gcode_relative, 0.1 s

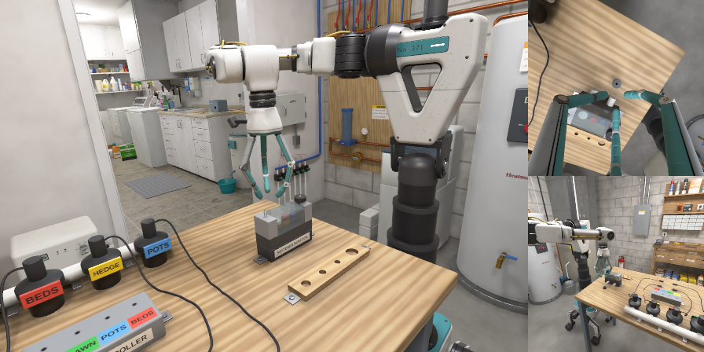R 392 -212 109, 0 0 -100, -99 15 0, 36, tips 0 -24 199, 21 12 199, -21 12 200. Base. Camera 858 274 365, -65 -70 -30, -71 70 -7

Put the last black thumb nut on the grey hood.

G91 G1 X0.5 Y-1.7 Z-15.9 A-0.1 B0.0 C7.5 S36.1
